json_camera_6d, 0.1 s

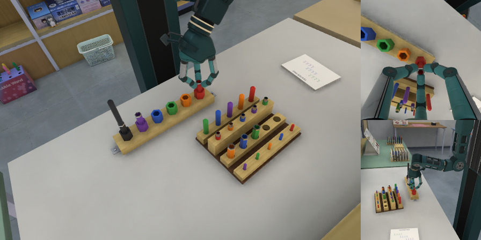R 54 -112 685, 11 63 77, 83 -49 28, 16, tips 0 -17 152, 14 8 152, -13 8 152. Camera 546, -11 -63 -77
{"arm": {"position": [0.054, -0.112, 0.685], "rotation": [-0.550, -0.604, 0.576, 0.828, -0.485, 0.281], "gripper": 0.016, "thumb": [0.000, -0.017, 0.152], "index": [0.014, 0.008, 0.152], "middle": [-0.013, 0.008, 0.152]}}

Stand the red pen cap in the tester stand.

{"arm": {"position": [0.054, -0.114, 0.683], "rotation": [-0.550, -0.604, 0.577, 0.828, -0.485, 0.281], "gripper": 0.023, "thumb": [0.000, -0.021, 0.152], "index": [0.017, 0.010, 0.152], "middle": [-0.017, 0.010, 0.152]}}
